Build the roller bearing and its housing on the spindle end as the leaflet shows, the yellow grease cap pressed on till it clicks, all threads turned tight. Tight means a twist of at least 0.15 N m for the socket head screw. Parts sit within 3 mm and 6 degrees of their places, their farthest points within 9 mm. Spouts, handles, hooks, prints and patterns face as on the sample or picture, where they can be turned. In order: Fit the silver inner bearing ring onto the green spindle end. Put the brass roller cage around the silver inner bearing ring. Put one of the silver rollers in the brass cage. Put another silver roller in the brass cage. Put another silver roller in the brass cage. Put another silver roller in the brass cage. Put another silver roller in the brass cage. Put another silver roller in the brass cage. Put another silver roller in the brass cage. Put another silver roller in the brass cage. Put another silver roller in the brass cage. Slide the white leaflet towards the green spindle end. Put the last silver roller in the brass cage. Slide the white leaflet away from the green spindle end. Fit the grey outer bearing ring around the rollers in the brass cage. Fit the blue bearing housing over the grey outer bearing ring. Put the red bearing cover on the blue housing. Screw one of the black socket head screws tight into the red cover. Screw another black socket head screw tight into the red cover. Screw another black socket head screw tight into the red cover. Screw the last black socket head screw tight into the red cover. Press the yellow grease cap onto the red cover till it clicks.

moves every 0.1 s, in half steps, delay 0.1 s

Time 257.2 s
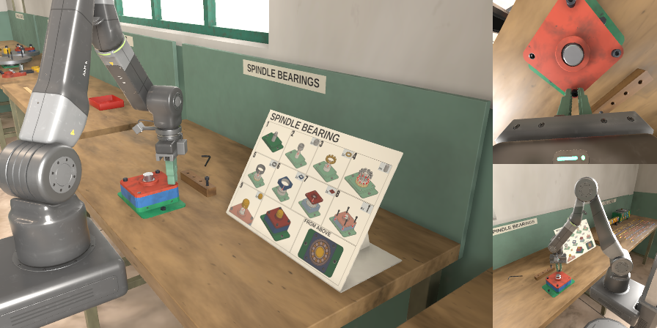C522 R446633543500600500524500597011e415494508

R499498498500616500500
R499498498500618500500
R499498498500618500500
R499498498500618500500
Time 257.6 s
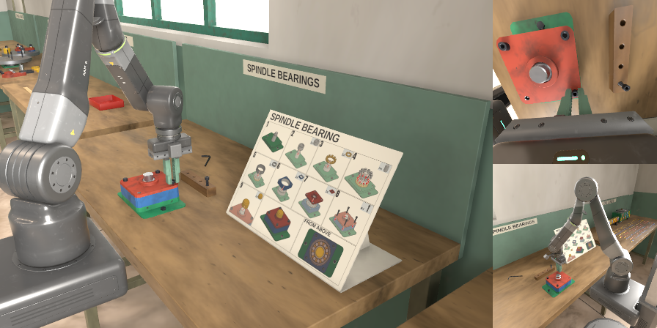C522 R446633543500600500585500552011e415494508

R499498498500616500500
R501498498500616500500
R501498498500618500500
R501498498500618500500
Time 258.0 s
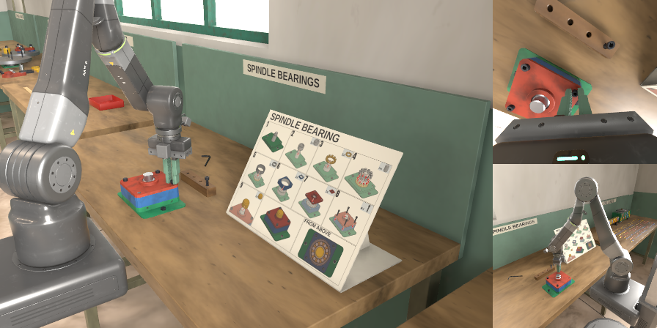C522 R446633543500600500594500466011e415494508

R499498498500616500500
R499498498500616500500
R501498498500618500500
R501498498498618501500
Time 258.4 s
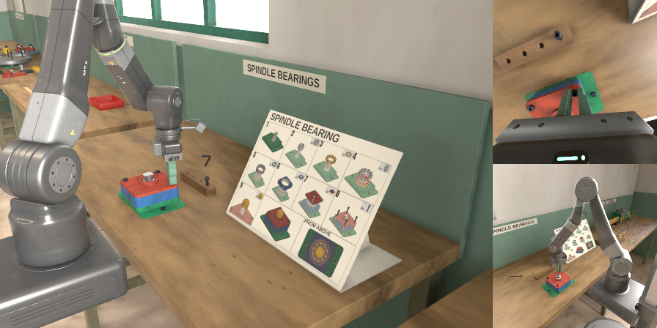C522 R446633543500600500521500402011e415494508

R501498498498616501500
R501498498500616500500
R501498498499618498500
R501496498499618498500
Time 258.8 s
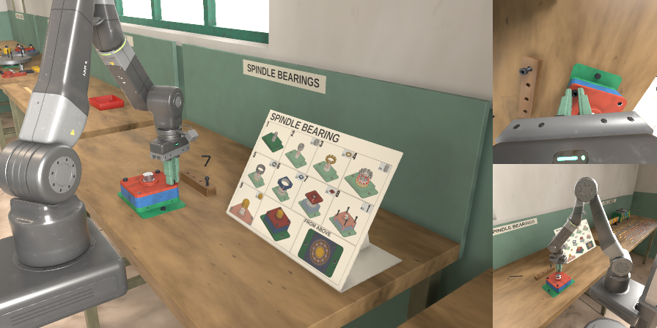C522 R446633543499600500437500423011e415494508

R501496498500608500510
R501496498500568500508
hold
hold
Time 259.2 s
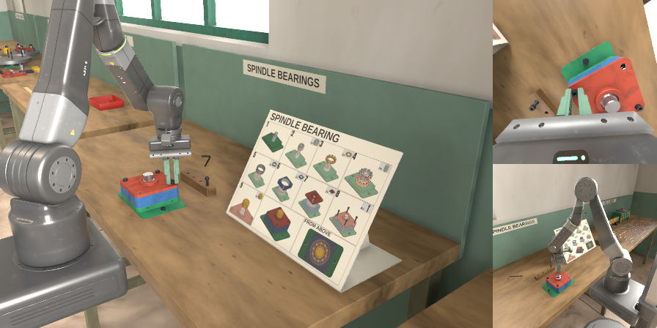C522 R446633543499600500401499486015e415494508

R499500498500492500500
R498500499500450500500
R499500498502406499500
R499498498502386499500
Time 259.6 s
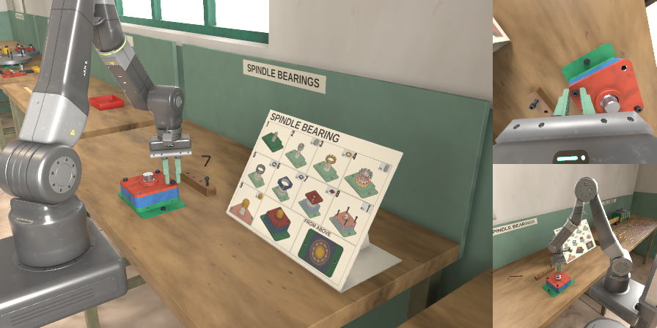C522 R446633543499600500402499480019e415494508

R499498498500382500500
R499498498500382500500
R499500498500384500500
R499500498500384500500
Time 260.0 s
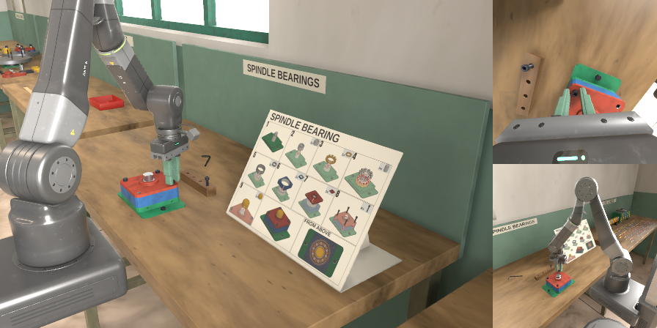C522 R446632543500600500462500408019e415494508

R499500498500382500500
R499498498500382500500
R499498498500384500500
R499498498500384500500
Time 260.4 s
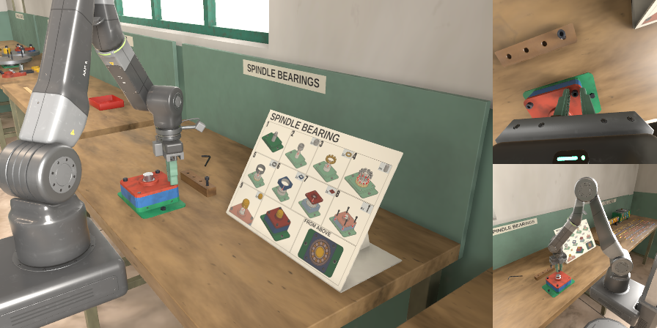C522 R446633543500600500538500408019e415494508

R499498498500382500500
R499500498500382500500
R501500498500384500500
R501498498500384500500
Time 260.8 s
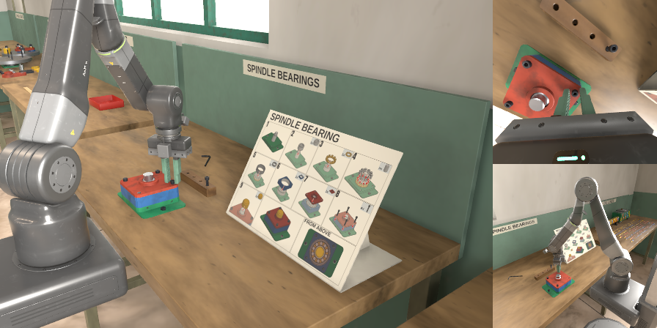C522 R446632543500600500599500483019e415494508

R499498498500382500500
R499498498500382500500
R499500498500382500500
R499500498500384500500
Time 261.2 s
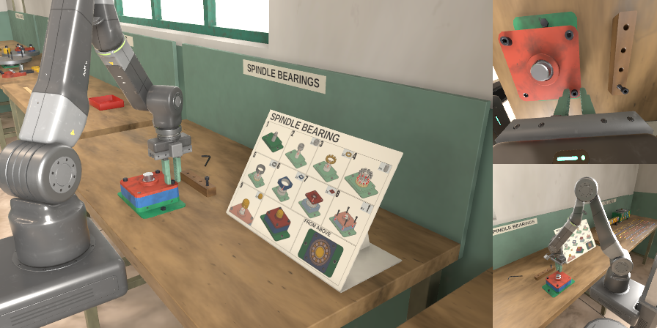C522 R446632543500600500581500558019e415494508

R499498498500384500500
R499498498500382500500
R499498498500382500500
R499500498500384500500
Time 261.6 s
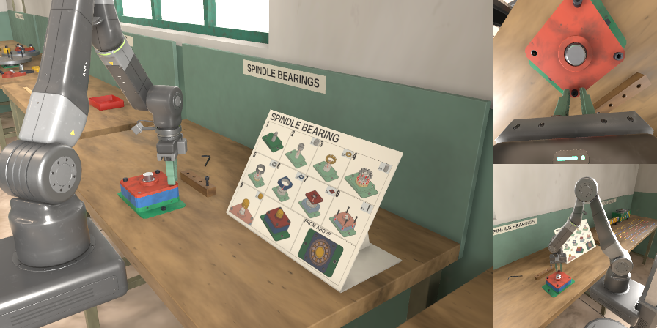C522 R446632543500600500494500600019e415494508

R499500498501392502481
R499498498501432502500
R501498498502476499500
hold
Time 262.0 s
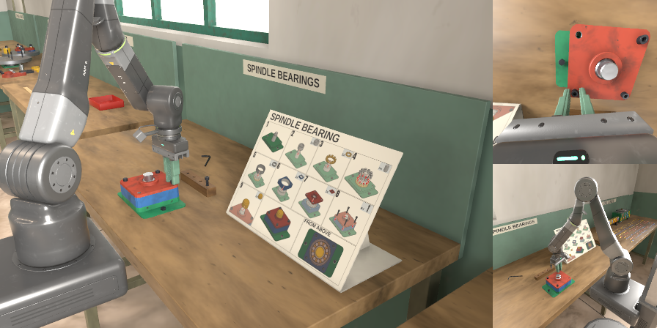C522 R446633543500600500431500572017e415494508

hold
hold
R499498498500550500500
R499498498500600500500
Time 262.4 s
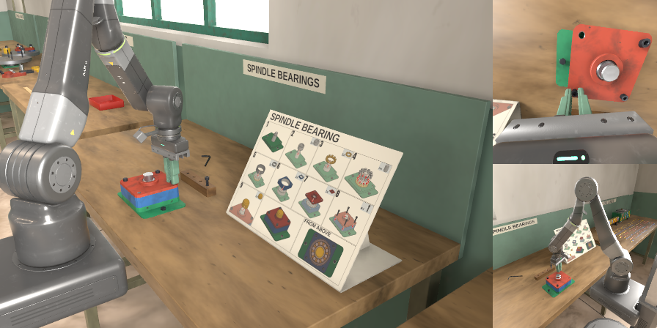C522 R446633543500600500431500573011e415494508

R499498498500616500500
R499498498500616500500
R499498498500618500500
R499498498500618500500
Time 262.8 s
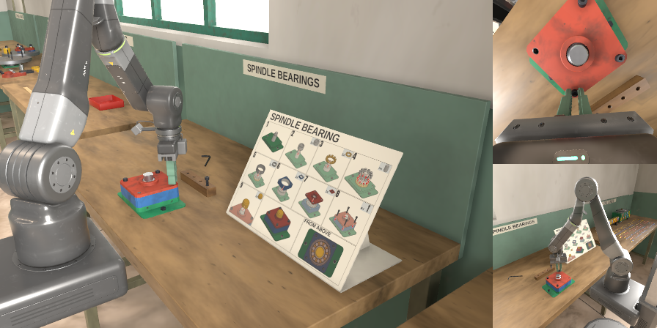C522 R446633543500600500512500599011e415494508

R499498498500616500500
R499498498500616500500
R499498498500618500500
R499498498500618500500
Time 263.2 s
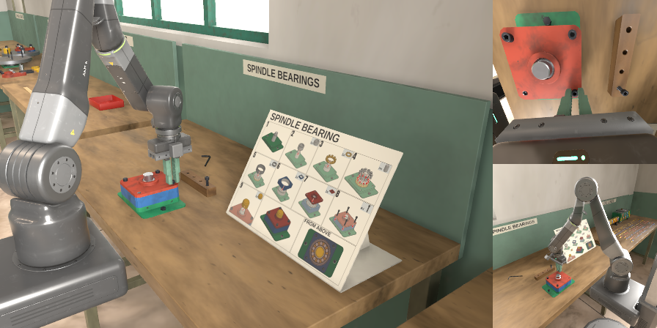C522 R446633543500600500579500562011e415494508

R499498498500616500500
R499498498500616500500
R499498498500618500500
R500498500500618500500
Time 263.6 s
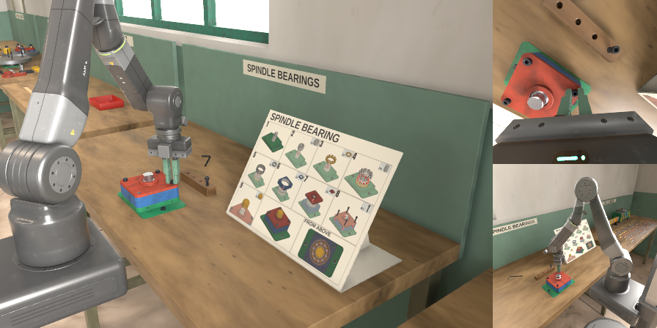C522 R446633543500600500597500477011e415494508

R500498500500616500500
R500498500500616500500
R502498499500618500500
R501498498500618500500
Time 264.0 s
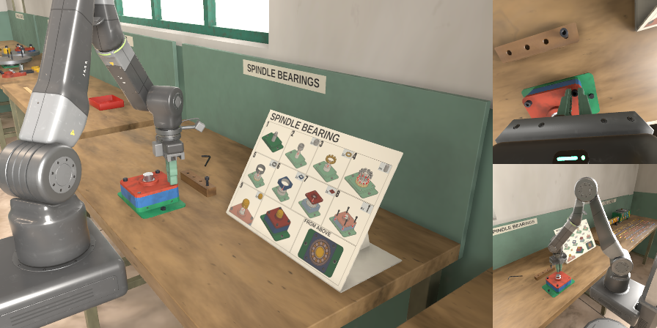C522 R446633543499600500532500405011e415494508

R501498498499616498500
R501498498499616498500
R501498498500618500500
R501498498500618500500
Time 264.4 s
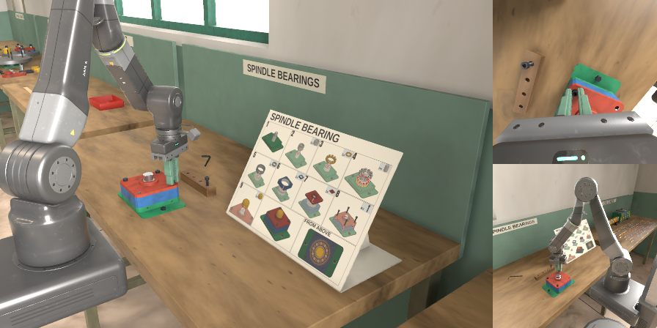C522 R446633543500600500456500410011e415494508

R501498498500616500500
R501498498499608498510
R501498498499568498508
R501498498500524500500
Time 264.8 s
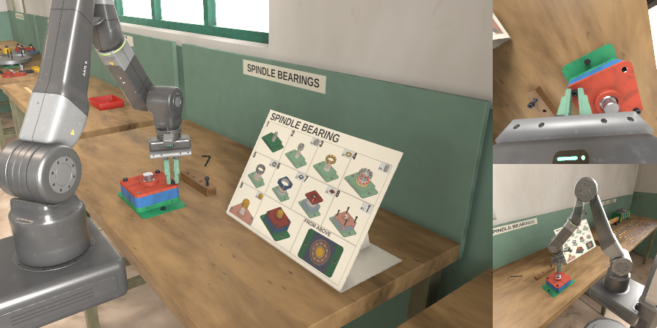C522 R446633543500600500402500482011e415494508

hold
R499498498500490500500
R498498499500448500500
R499498498500406500500
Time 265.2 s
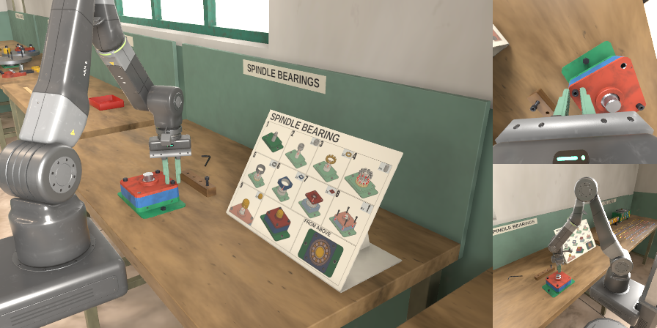C522 R446633543500600500401500484019e415494508

R499498498500388500500
R499500498500384500500
R499500498500382500500
R499498496500382500500
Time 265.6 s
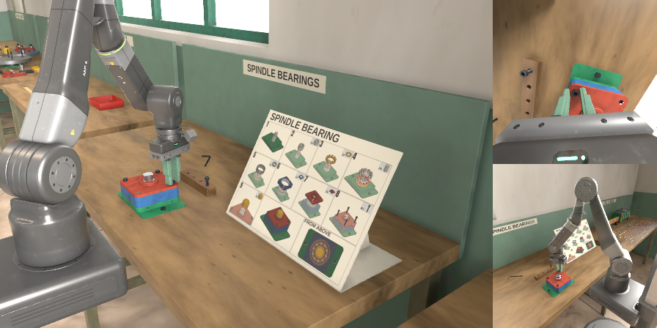C522 R446633543500600500452500412019e415494508

R499498496501382502500
R499500498501384502500
R502500499500384500500
R499498498500382500500
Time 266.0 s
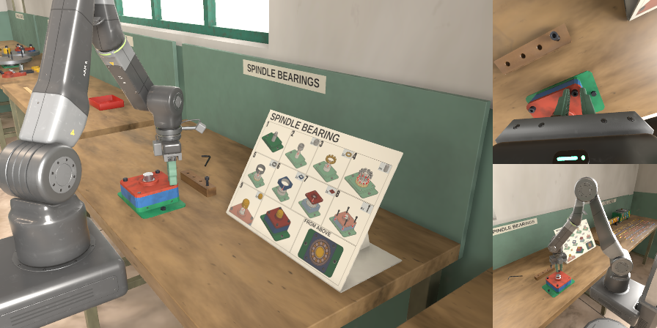C522 R446633543500600500538500408019e415494508

R499498498500382500500
R499498498500384500500
R499500498500384500500
R499500498500382500500
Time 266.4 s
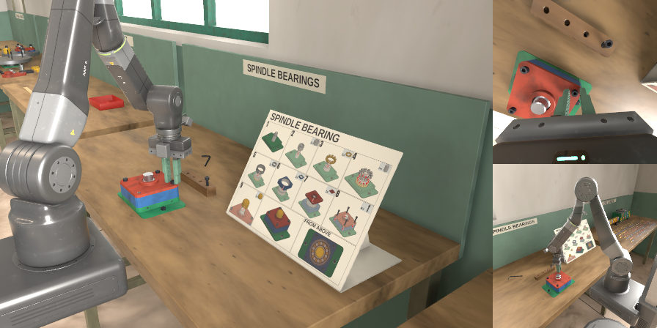C522 R446632543500600499592500462019e415494508

R499498498500382500500
R499498498500384500500
R499498498500384500500
R501500498500382500500
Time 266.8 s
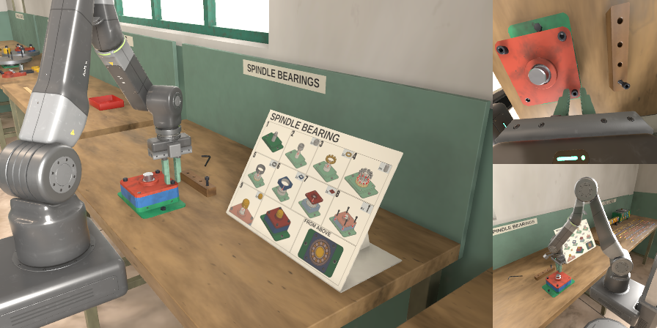C522 R446633543500600499582500558019e415494508

R501500498501382502500
R499498498501384502500
R499498498502384499500
R499498498502382499500
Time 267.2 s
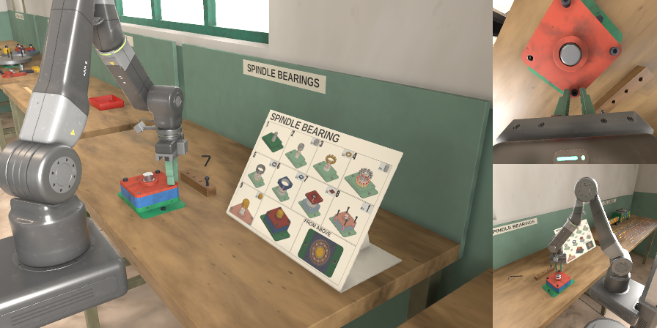C522 R446632543500600500506500600019e415494508

R499500498500382500500
R499500498500392500481
R499498498500434500500
R499498498500476500500
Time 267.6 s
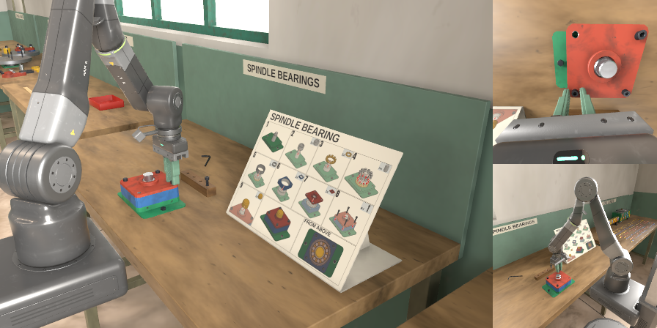C522 R446633543500600500435500576019e415494508

hold
hold
hold
hold
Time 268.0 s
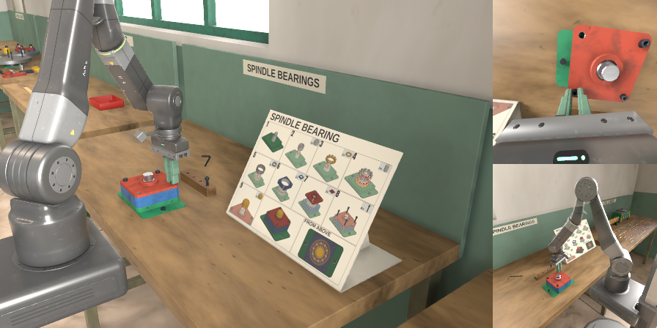C522 R446632543500600500427500569010e415494508

hold
R499500498500550500500
R499500498500600500500
R499500498500614500500
R499500498500614500500
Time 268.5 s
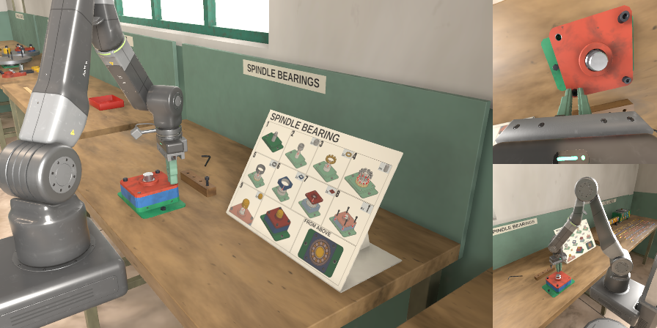C522 R446632543500600500468500595010e415494508

R499500498500616500500
R499500498500616500500
R499500498500616500500
R499500498500616500500
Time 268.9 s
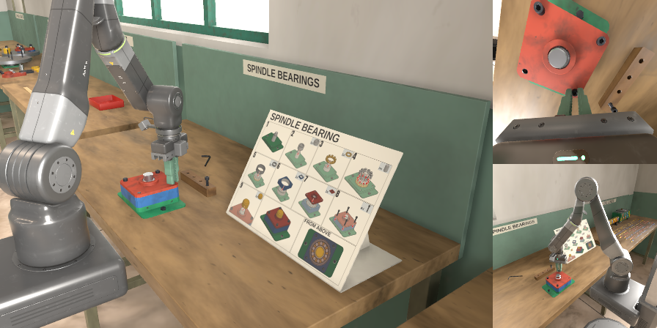C522 R446632543500600500553500585010e415494508

R499500498500614500500
R499500498500614500500
R499500498500616500500
R500500500500616500500
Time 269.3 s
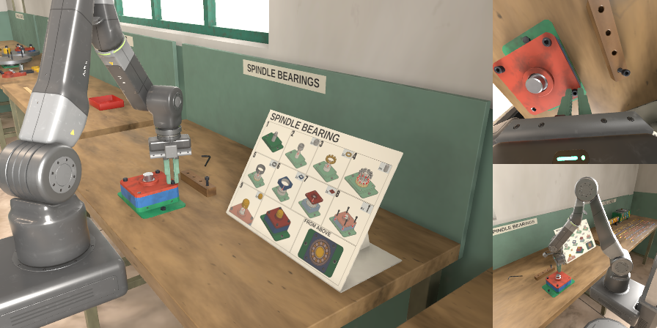C522 R446632543500600500599500513010e415494508

R500500500498616501500
R500500500500616500500
R500500500500616500500
R502500499500614500500
